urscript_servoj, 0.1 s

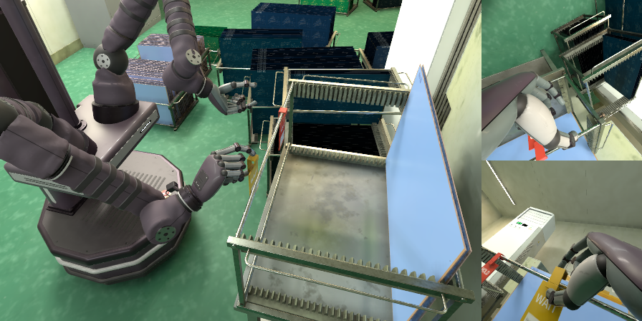R joints 33 42 17 119 -72 -80 0, 662 -149 719, 68 69 -24, 14 20 97, 26, tips 16 12 140, 15 67 140, 7 38 66, -9 36 58, -23 36 52. L joints 10 30 38 122 75 -68 113, 581 183 704, 91 41 -1, 5 -9 99, 34, tips 15 -7 140, 16 -77 141, 7 -35 79, -9 -32 70, -22 -31 63. Torso joints 205. Camera 835 -683 1234, -25 70 -67, 96 29 -6
servoj([0.5725, 0.7285, 0.3044, 2.0741, -1.2642, -1.4031, -0.0010]) # right
rq_move(198) # right
set_thumb([0.016, 0.012, 0.140]) # right
set_index([0.015, 0.067, 0.140]) # right
set_middle([0.007, 0.038, 0.066]) # right
set_ring([-0.009, 0.036, 0.058]) # right
set_little([-0.023, 0.036, 0.052]) # right
servoj([0.1694, 0.5204, 0.6568, 2.1369, 1.3005, -1.1941, 1.9667]) # left
rq_move(179) # left
set_thumb([0.015, -0.007, 0.140]) # left
set_index([0.016, -0.077, 0.141]) # left
set_middle([0.007, -0.035, 0.079]) # left
set_ring([-0.009, -0.032, 0.070]) # left
set_little([-0.022, -0.031, 0.063]) # left
set_torso([0.205])

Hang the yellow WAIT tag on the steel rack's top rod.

servoj([0.5674, 0.7480, 0.3029, 2.0359, -1.2798, -1.3960, 0.0370]) # right
rq_move(231) # right
set_thumb([0.017, 0.020, 0.139]) # right
set_index([0.016, 0.059, 0.138]) # right
set_little([-0.023, 0.035, 0.052]) # right
set_middle([0.007, -0.035, 0.080]) # left
set_ring([-0.008, -0.032, 0.070]) # left
